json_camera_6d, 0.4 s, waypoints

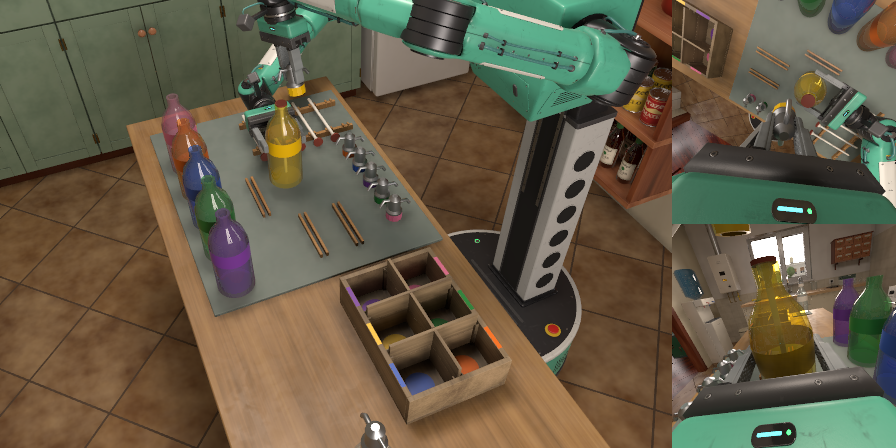R -119 -187 1451, 39 64 -66, -92 28 -27, 79. L -89 -308 1323, 17 81 56, -63 -35 69, 27. Base. Camera 1055, -2 -70 -71
{"right": {"position": [-0.119, -0.187, 1.451], "rotation": [-0.013, -0.711, -0.704, -0.921, 0.283, -0.269], "gripper": 0.079}, "left": {"position": [-0.089, -0.308, 1.323], "rotation": [-0.754, 0.475, -0.454, -0.635, -0.348, 0.690], "gripper": 0.027}, "base": [0.000, 0.000, 0.000]}

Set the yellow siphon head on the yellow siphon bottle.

{"right": {"position": [-0.087, -0.145, 1.454], "rotation": [-0.015, -0.709, -0.705, -0.884, 0.339, -0.323], "gripper": 0.069}, "left": {"position": [-0.103, -0.284, 1.362], "rotation": [-0.755, 0.473, -0.455, -0.635, -0.350, 0.689], "gripper": 0.000}, "base": [0.000, 0.000, 0.000]}
